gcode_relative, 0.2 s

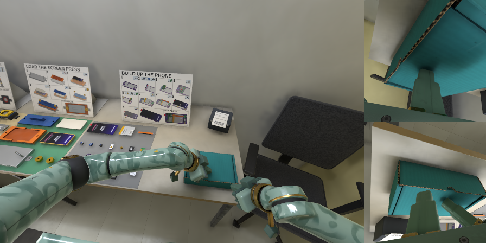R 334 -151 113, 44 30 -85, -56 83 0, 0. L 404 -60 78, 22 -59 -78, 94 34 0, 0. Base. Camera 122 11 649, 69 9 -72, 13 -99 0

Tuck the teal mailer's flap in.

T2 G91 G1 X0.5 Y0.0 Z3.4 A-0.1 B-0.1 C0.0 S0.0
